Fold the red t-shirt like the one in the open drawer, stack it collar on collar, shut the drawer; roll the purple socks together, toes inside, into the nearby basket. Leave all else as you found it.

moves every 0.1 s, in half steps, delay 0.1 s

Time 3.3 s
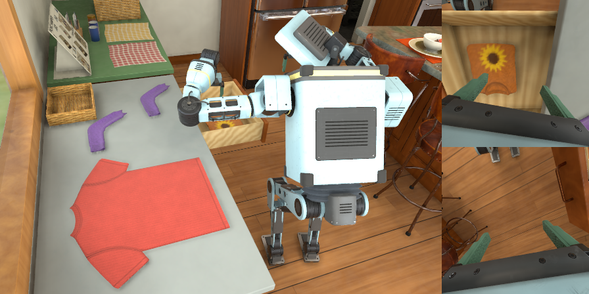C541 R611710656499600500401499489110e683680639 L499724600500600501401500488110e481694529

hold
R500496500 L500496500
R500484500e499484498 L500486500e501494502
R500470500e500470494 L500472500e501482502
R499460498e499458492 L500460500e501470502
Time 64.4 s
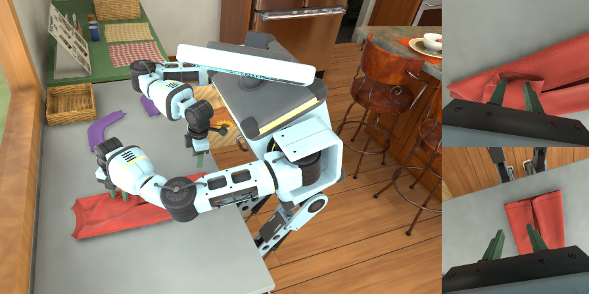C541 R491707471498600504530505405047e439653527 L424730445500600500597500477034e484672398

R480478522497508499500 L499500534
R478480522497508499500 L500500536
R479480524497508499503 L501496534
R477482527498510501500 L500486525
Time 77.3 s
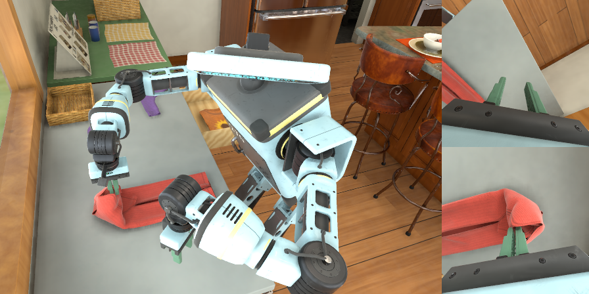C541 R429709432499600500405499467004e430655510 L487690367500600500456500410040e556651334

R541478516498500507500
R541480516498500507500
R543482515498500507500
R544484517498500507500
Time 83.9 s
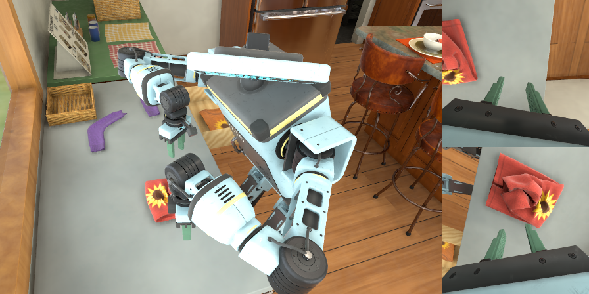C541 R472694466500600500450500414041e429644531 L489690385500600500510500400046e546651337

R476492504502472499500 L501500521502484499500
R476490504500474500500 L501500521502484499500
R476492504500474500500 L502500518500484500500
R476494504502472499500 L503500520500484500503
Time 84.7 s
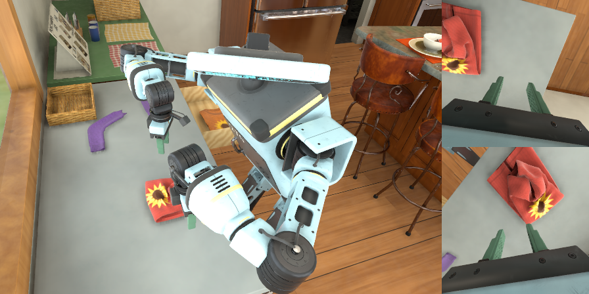C541 R461691467500600501490501400048e429645537 L489690394500600500535500406049e540649339

R481496500498476501500 L501500516500486500500
R485498499498480501500 L501500515500488500500
R487500498500484500500 L500500513500490500500
R489500499501486502500 L501500510500492500500
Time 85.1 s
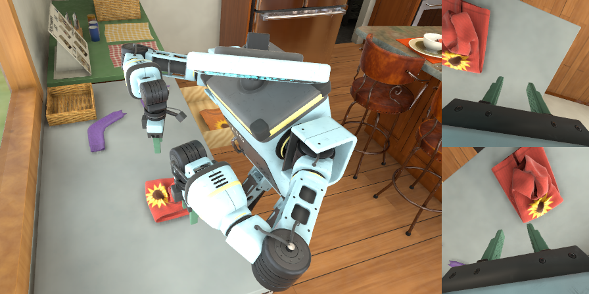C541 R458690467500600500508500400048e429645539 L490690398500600500544500410049e538649340

R493500498501488502500 L500500506500494500500
R496500499500492500500 L499500504500496500500
L501500502
R498500501 L501500502
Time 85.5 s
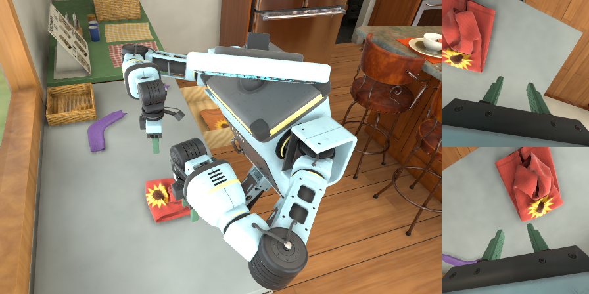C541 R456690467499600500515500401048e429645539 L490690399500600500548500412049e537649340

hold
hold
B499500499
B491501493
B477503482
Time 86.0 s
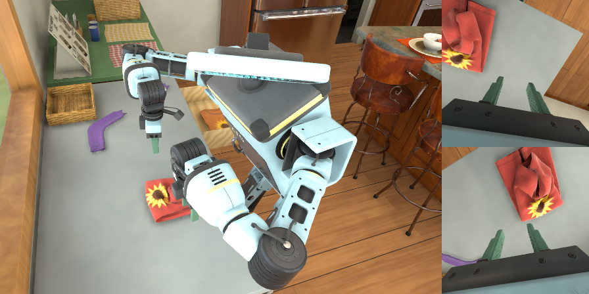C541 R456690468500600500514500401048e431645541 L490690400501600500547500412049e537649341

B462506471
B452508464
B449508462
B453508465
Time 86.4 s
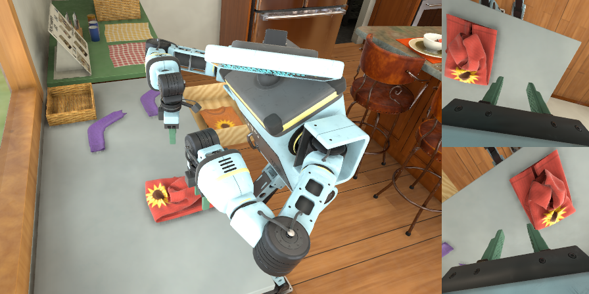C541 R475690485499600500504500400048e456645559 L501690414500600500538500407049e542649350

R497500497500498500500 B463506472
B478503483
hold
R491504499
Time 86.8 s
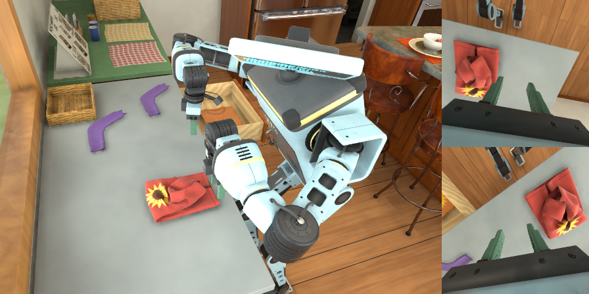C541 R487689493499600500499500400048e472645569 L509690421500600500532500405049e545649355

hold
hold
hold
hold
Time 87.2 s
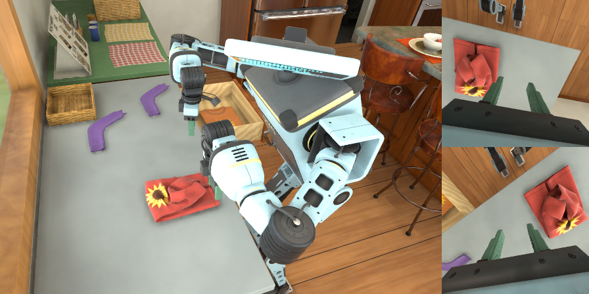C541 R486690493499600500499500400048e471645568 L508690420500600500533500405049e545649354

hold
hold
hold
L496502501500504500500
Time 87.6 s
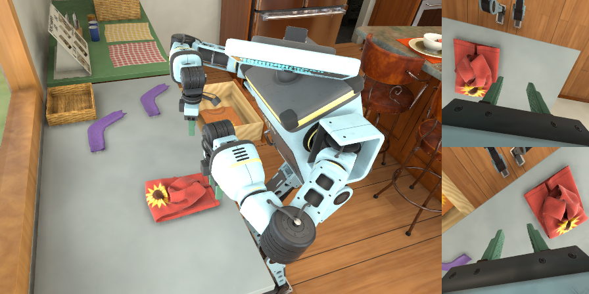C541 R485690493499600500499500400048e471645568 L508690420500600500533500405049e545649354

L492504501502510499500
L485506501503516497500
L482508502503520497500
L479510505503524497500
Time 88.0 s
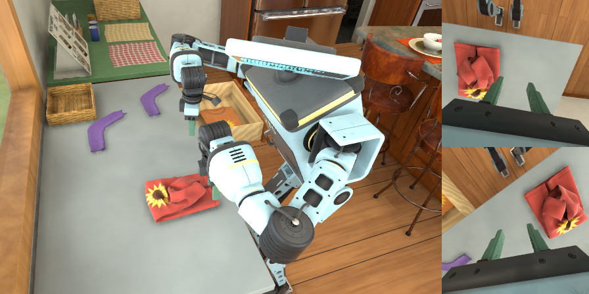C541 R485690493499600500499500400048e471645568 L505691421502600502522501402049e543650355

L474512505505528496500
L470514506506532498500
L471516508508534497500
L471516508508534497500
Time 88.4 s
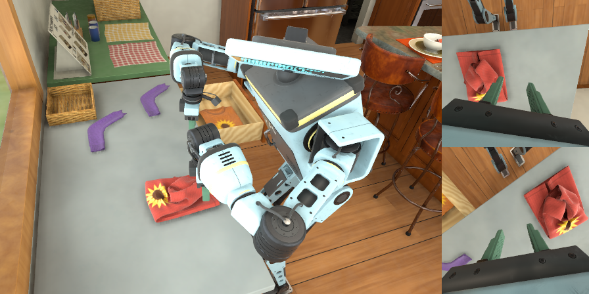C541 R485690493499600500499500400048e471645568 L499694422506600505498505400049e540653358

L469516508508534497500
L470516510508536499500
L472516512508536499500
L474516511508534499500
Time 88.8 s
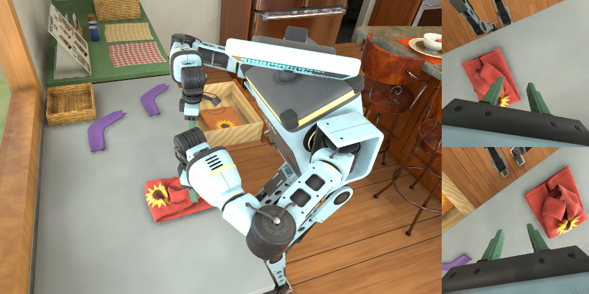C541 R485690493499600500499500400048e471645568 L492698424509599509471512405049e536657361

L475516513508534499500
L475516513508534499500e484508516
L475516515508534499500e481504519
L475516515509534501500
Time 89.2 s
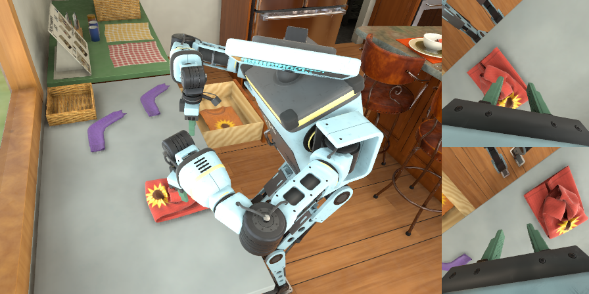C541 R485690493499600500499500400048e471645568 L486701427513598513448518417049e532659365

L474518517511534501500
L474518517511532501500
L477518518511532501500
L477518520513534500500
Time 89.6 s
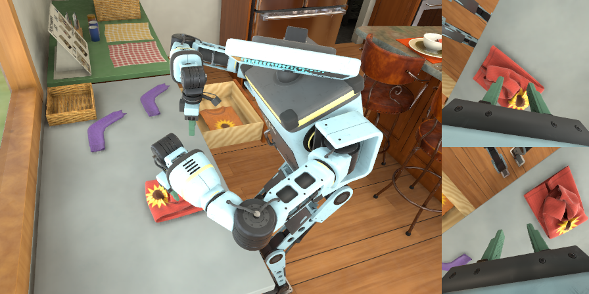C541 R485690493499600500499500400048e471645568 L481705431517597517428524435049e528662370

L477518520513534500500
L479516520513530500500
L481516519511528501500
L485514518509524501500
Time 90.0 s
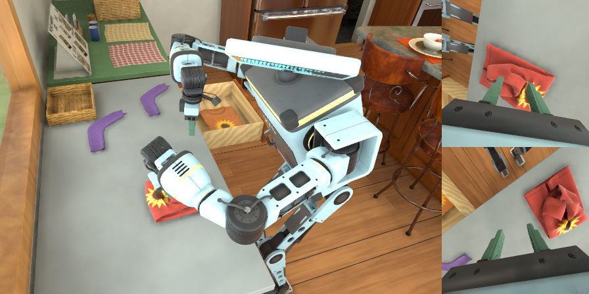C541 R485690493499600500499500400048e471645568 L476709435522595521415529456049e524665376

L488512515509520501500
L491508511506516500500
L494506508504512501500
hold
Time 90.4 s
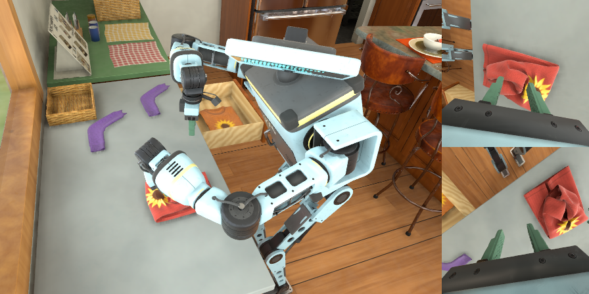C541 R485690493499600500499500400048e471645568 L474711438525594523410531469049e522666380

hold
hold
L489500498500500494497
L480502498501500485493
L477508500501502478500
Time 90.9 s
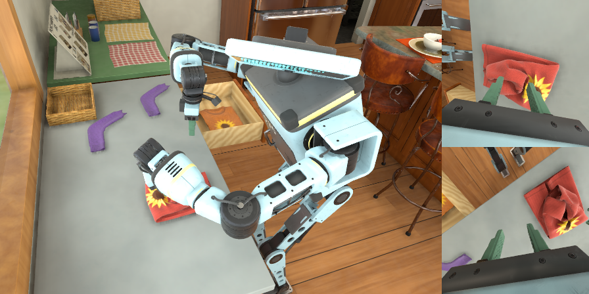C541 R486690492499600500499500400048e471645568 L472711437528593523411534470042e520666383

L477512500502502476500
L484516501503502478500
L491522503502502482500
L498528507503500484500
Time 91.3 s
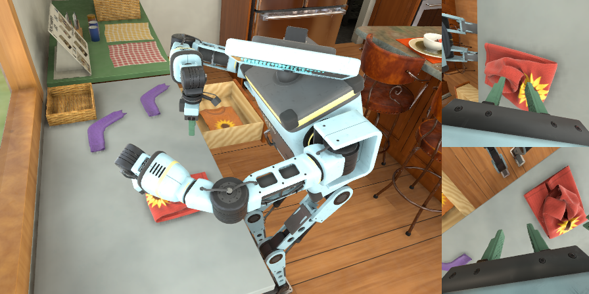C541 R485690493499600500499500400048e471645568 L468714438544587525418550472042e515667395

L503532508502500489497
L507532508502500493500
L511532509502500495500
L513524506e503512497
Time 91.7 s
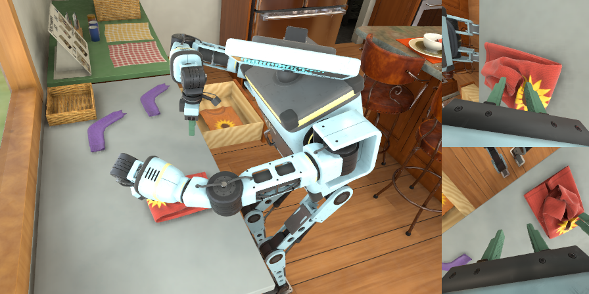C541 R485690493499600500499500400048e471645568 L469721439551582527422557473039e514671400

L512516504e503504490
L512510504
L515506506
L515502506
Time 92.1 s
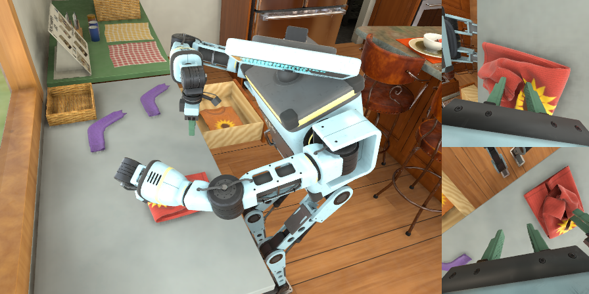C541 R486690493499600500499500400048e471645568 L472725441551582527422557473039e515672397

L514500504
L514500504
L514500504
hold
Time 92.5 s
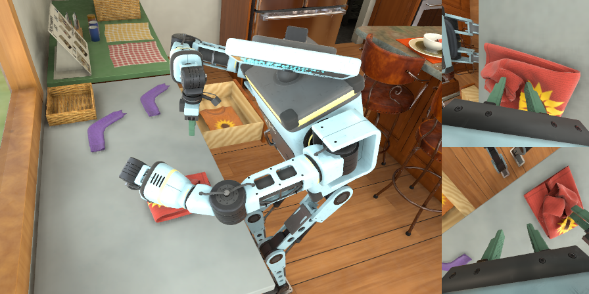C541 R486690493499600500499500400048e471645568 L475725442551582527422557473039e517674394

hold
hold
hold
L501502502496502508500
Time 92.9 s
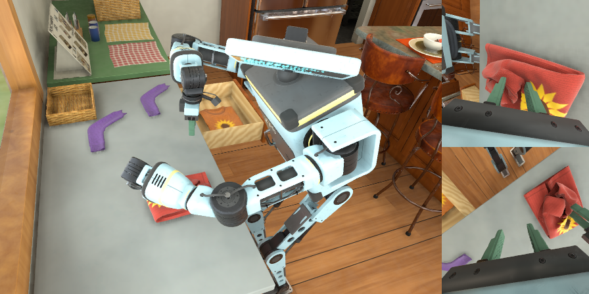C541 R485690493499600500499500400048e471645568 L476725442551582527422557473039e517674394

L503502501493502517497
L503502501493500522500
L500504500493500522495
L497506499494500519500
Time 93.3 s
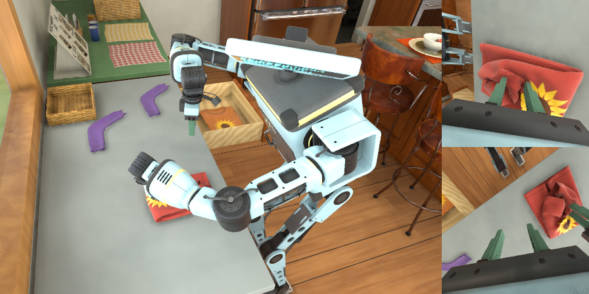C541 R486690493499600500499500400048e471645568 L476725442539590522415544471031e519673388

L495504498496500514493
L495504498498500507500
L493502498499500503495
L493502498500500500500
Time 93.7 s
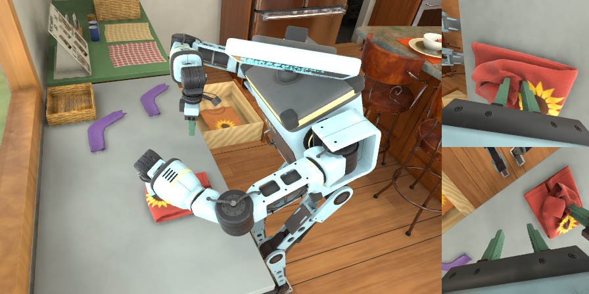C541 R486690493499600500499500400048e471645568 L475726442532593520412537470019e520673387

L493502498500500500493
L495502498
L496502499500500500494
L493504498500500500494
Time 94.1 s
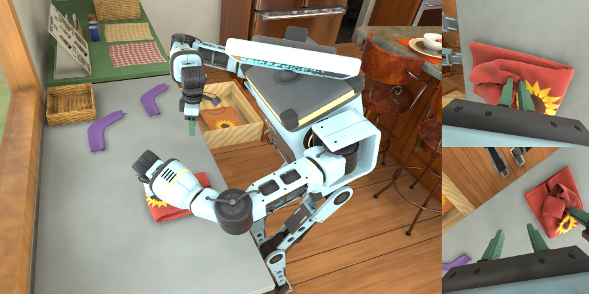C541 R486690493499600500499500400048e471645568 L474727441533592520412537470004e520673387

L490504497500500500495
hold
hold
L500500500
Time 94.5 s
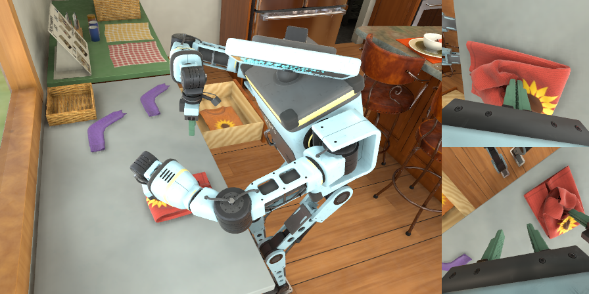C541 R485690493499600500499500400048e471645568 L472727441533592520412537470002e519673388

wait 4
L502494499501500502500
L501486497501500504500
L503478497501498508500
L505472496500498513500e511482469
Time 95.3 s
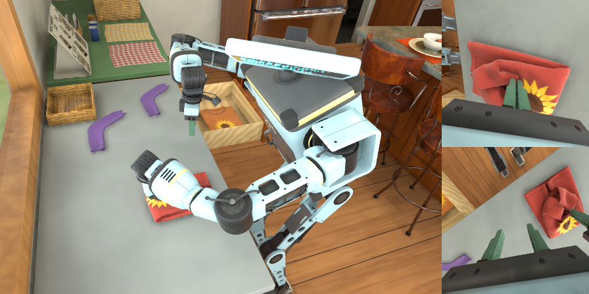C541 R485690493499600500499500400048e471645568 L473725440530593520411535470002e520672386

L508470493501498515500
L510470492503498514500
L510472492503498516500
L512476492501500516500
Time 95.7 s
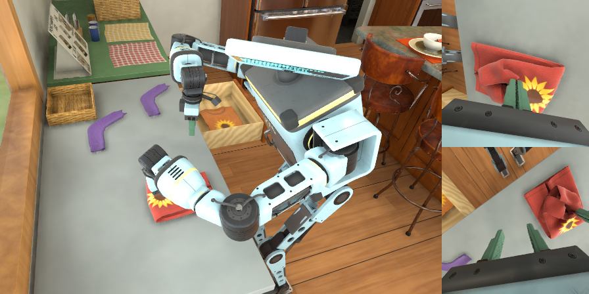C541 R485690493499600500499500400048e471645568 L474719439519596522408525469002e524669378

L514480491501500516500
L516480490503498514500
L518482490503498514500
L518482490503500516500
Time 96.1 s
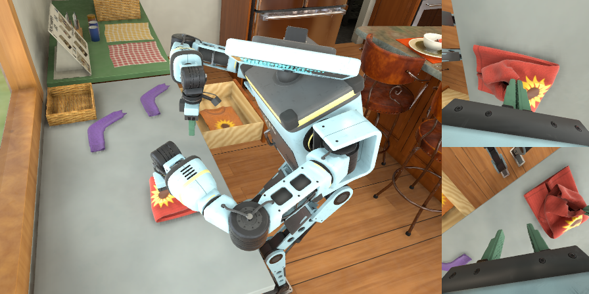C541 R485690493499600500499500400048e471645568 L478714437507597523406514468002e530668370

L518484490503500516500
L520484489501500516500
L521488488501500516500
L523490488503500516500
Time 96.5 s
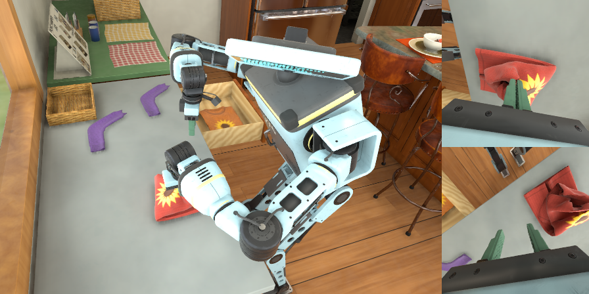C541 R485690493499600500499500400048e471645568 L482710435494597524405503468002e536667363

L521492488503500514500
L518494490502500512500
L515498493503500509500
L511500494502500506500
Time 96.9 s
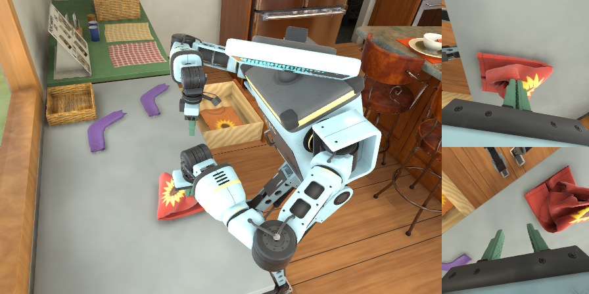C541 R486690493499600500499500400048e471645568 L486709432485595526405494468002e543668358

hold
hold
L500500500
hold
L500500500499500503500
